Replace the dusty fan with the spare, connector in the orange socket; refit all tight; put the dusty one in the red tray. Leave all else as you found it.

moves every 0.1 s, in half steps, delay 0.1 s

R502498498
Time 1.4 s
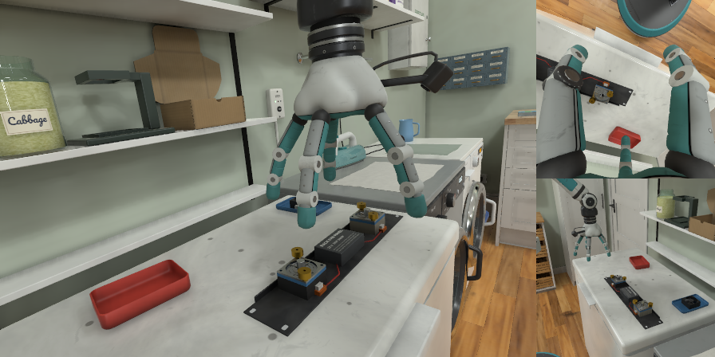C514 R519527337500600500404500471158t500410647i585472647m553573647r447573647l415472647e574397283

B503498500
B512494500
B523489499
B533483499
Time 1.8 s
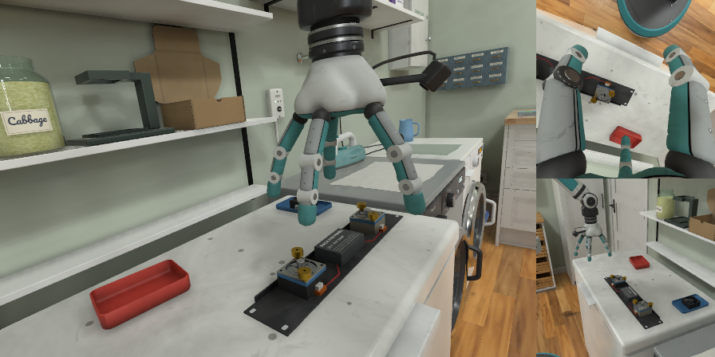C514 R519527339500600500404500471158t500410647i585472647m553573647r447573647l415472647e574397285

B540479499
B544477499
B546477498
B544478498
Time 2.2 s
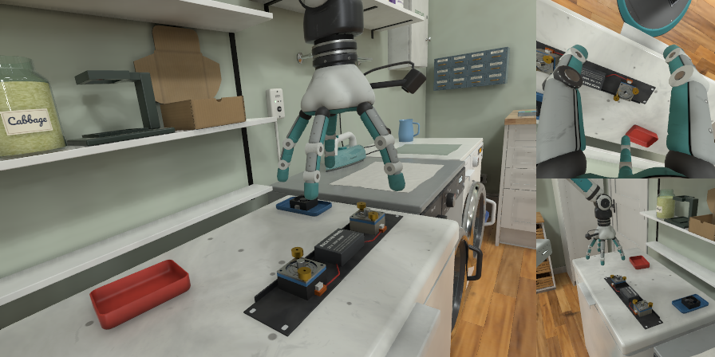C514 R524527361500600500404500472158t500410647i585472647m553573647r447573647l415472647e578397304

B538480499
B530484500
B521489499
B510495499
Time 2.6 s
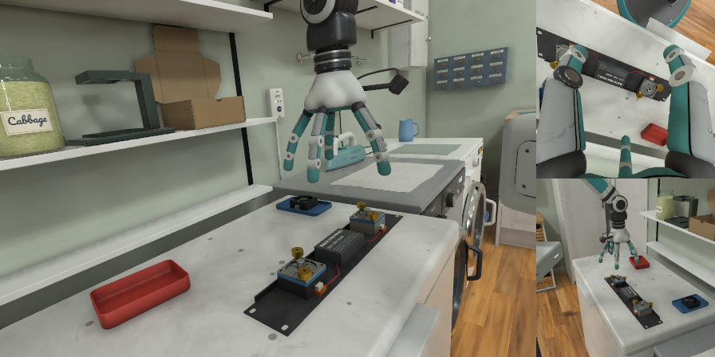C514 R527527379500600500404500472158t500410647i585472647m553573647r447573647l415472647e582397323

hold
R502498496
hold
hold
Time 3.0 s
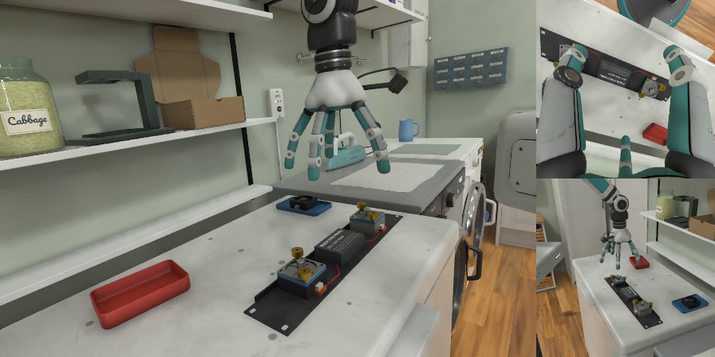C514 R527527379500600500404500472158t500410647i585472647m553573647r447573647l415472647e582397325

hold
hold
hold
hold
Ri503499499l497499499
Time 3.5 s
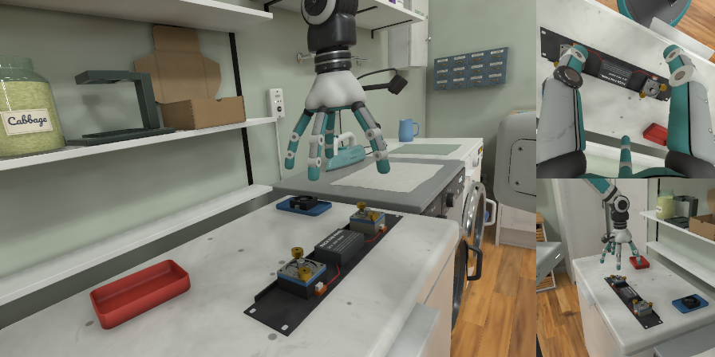C514 R527527380500600500404500472158t500410647i585472647m553573647r447573647l415472647e582397326

Ri512496494l488496494
Ri519494489l481494489
hold
Ri513496491l487496491
Ri511497492l489497492
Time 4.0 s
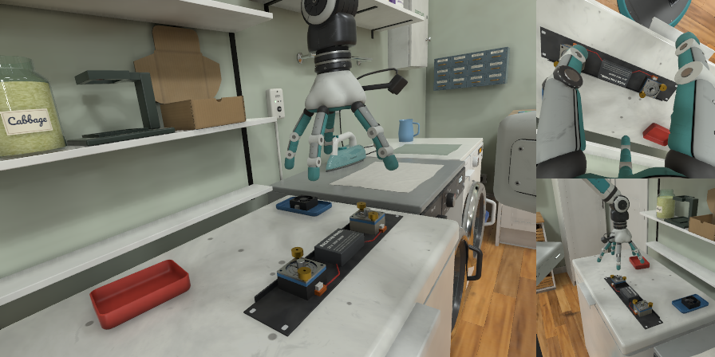C514 R527527380500600500404500472158t500410647i601467638m553573647r447573647l399467638e582397326

Ri508497493l492497493
hold
Rt500501500i502499498m499499500r501499500l498499498
R506500501500514500500t500504500m497496500r503496500
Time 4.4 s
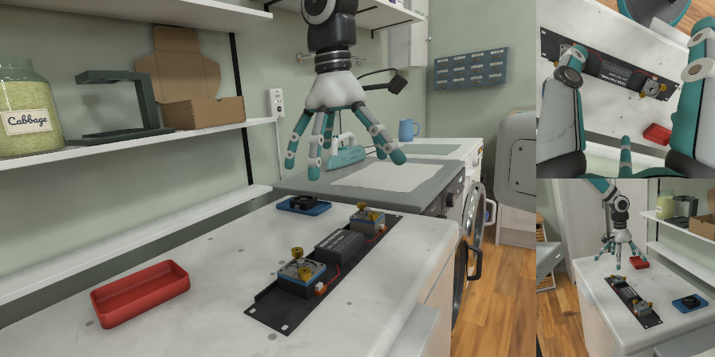C514 R527527380500600500404500472158t500410647i611464630m553573647r447573647l389464630e582397326

R509504505500532500500t500508500m496494500r504494500
R513508509500550502500t500510500m495492500r505492500
R513508511500562502500t500510500m494492500r506492500
R515508512500566500500t500508500m494492500r506492500
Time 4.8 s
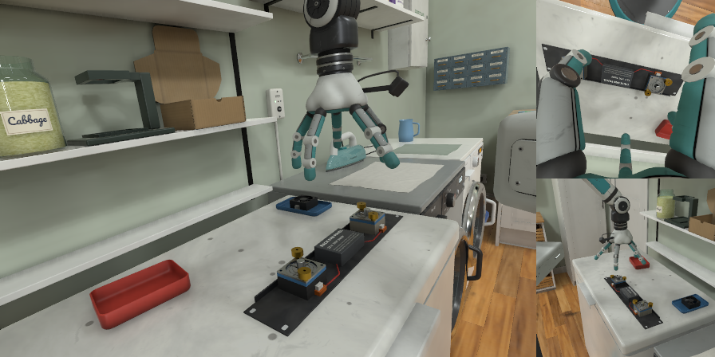C514 R529528381500600500400500495148t500418647i613463629m548566647r452566647l387463629e582398327

R515510512500568500500t500506500m494492500r506492500
R515510512500570500500t500505500m494491500r506491500
R515510512500568500500t500506500m494491500r506491500
R515510512500568500500t500507500m494491500r506491500
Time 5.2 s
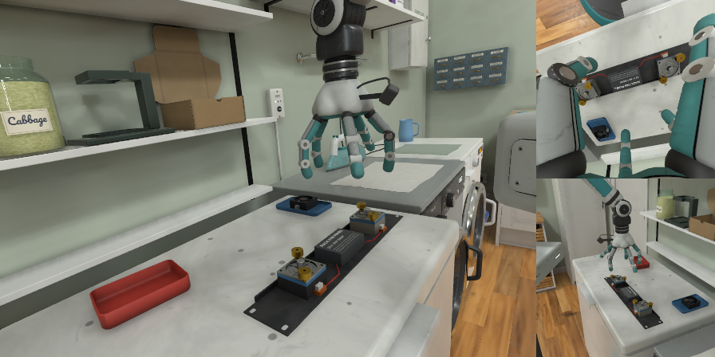C514 R531531384500600500411500546125t500428647i613463629m541556647r459556647l387463629e582399329

R517510512500568500500t500508500m493491500r507491500
R517508512500568500500t500508500m493491500r507491500
R515508512500568500500t500508500m493491500r507491500
R513510513502568500500t500508500m493491500r507491500
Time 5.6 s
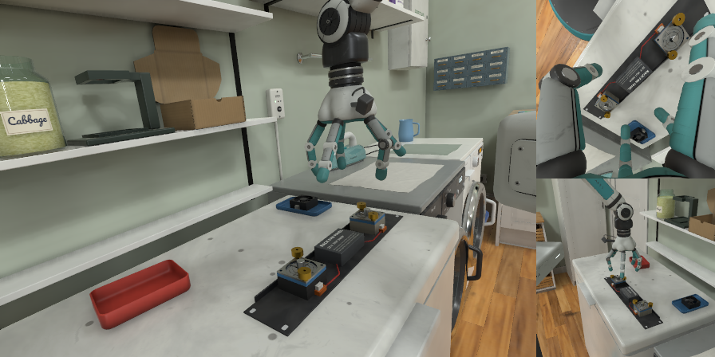C514 R534533387500600500446500584101t500437647i613463629m533545647r467545647l387463629e582399331

R515510512502568500500t500508500m493491500r507491500
R515510510500568500500t500508500m493490500r507490500
R515508510500570500500t500509500m493490500r507490500
R515508512500570500500t500510500m493490500r507490500
